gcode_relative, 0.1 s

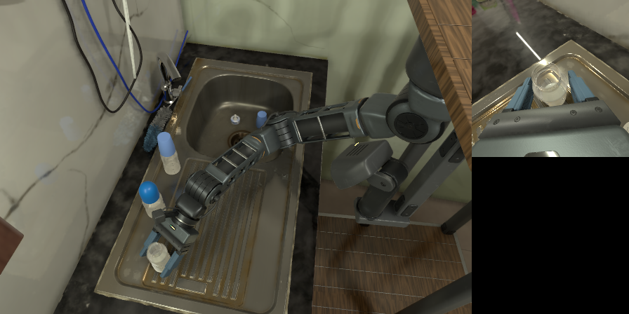R 883 296 46, 47 66 -58, 82 -58 1, 68. Camera 653 549 868, 7 -59 -81, -99 -11 0

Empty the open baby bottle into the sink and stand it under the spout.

G91 G1 X0.0 Y0.0 Z0.0 A0.0 B0.0 C0.0 S64.0
